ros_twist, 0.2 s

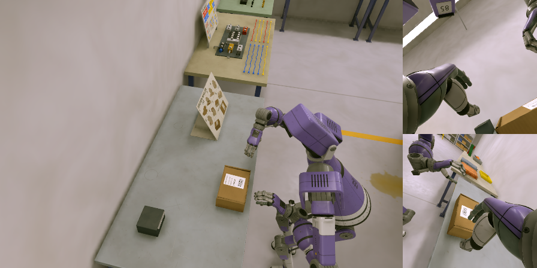R 382 -147 968, 2 8 -100, 27 96 8, 55, tips 15 12 124, 21 82 125, 4 82 125, -13 82 121. L 322 145 947, 97 -1 -26, -26 0 -97, 54, tips 15 -12 125, 21 -81 125, 4 -82 125, -12 -82 121. Base. Camera 435 997 2202, 15 -69 -71, -97 -24 2

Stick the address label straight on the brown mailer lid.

finished: true
